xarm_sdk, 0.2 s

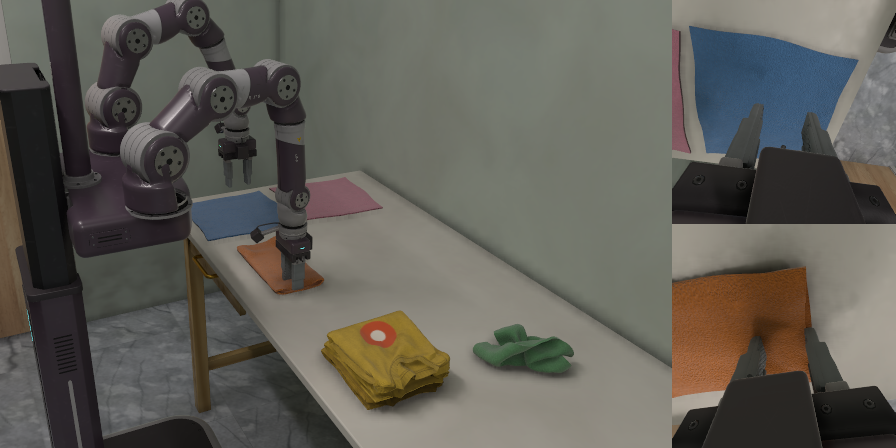R 388 -108 798, 0 0 -100, 2 -100 0, 44. L 392 272 921, -1 0 -100, -100 -2 1, 44. Base. Camera -237 -1480 1648, 43 80 -42, 89 -46 3
right.set_servo_cartesian([388.3, -107.8, 798.2, -179.9, -0.2, 1.2])
right.set_gripper_position(401)
left.set_servo_cartesian([392.1, 271.6, 920.9, 179.6, 0.0, -88.8])
left.set_gripper_position(400)
base.move(0.0, 0.0, 0.0)

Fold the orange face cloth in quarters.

right.set_servo_cartesian([387.8, -108.2, 794.8, -180.0, -0.1, 1.2])
right.set_gripper_position(402)
left.set_servo_cartesian([393.1, 271.1, 920.9, 179.6, 0.1, -88.9])
base.move(0.0, 0.1, 0.0)
